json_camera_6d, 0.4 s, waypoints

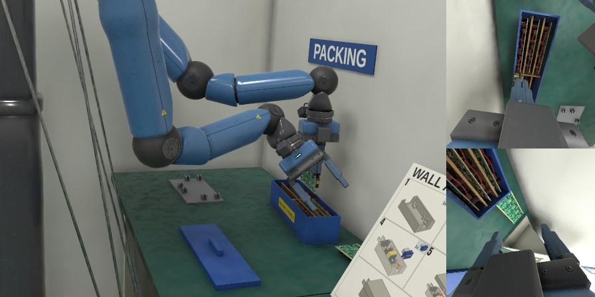R 237 104 1198, 58 78 -24, 79 -61 -7, 78. L 238 50 1364, -4 97 23, -99 0 -15, 1. Base. Camera 511, 5 -97 -24
{"right": {"position": [0.237, 0.104, 1.198], "rotation": [0.203, 0.154, 0.967, 0.792, -0.607, -0.070], "gripper": 0.078}, "left": {"position": [0.238, 0.050, 1.364], "rotation": [0.149, 0.235, -0.960, -0.988, -0.004, -0.154], "gripper": 0.001}, "base": [0.000, 0.000, 0.000]}

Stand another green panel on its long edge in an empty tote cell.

{"right": {"position": [0.287, 0.139, 1.167], "rotation": [-0.159, -0.032, 0.987, 0.980, -0.129, 0.154], "gripper": 0.078}, "left": {"position": [0.204, 0.046, 1.387], "rotation": [0.191, 0.242, -0.951, -0.980, 0.001, -0.197], "gripper": 0.000}, "base": [0.000, 0.000, 0.000]}
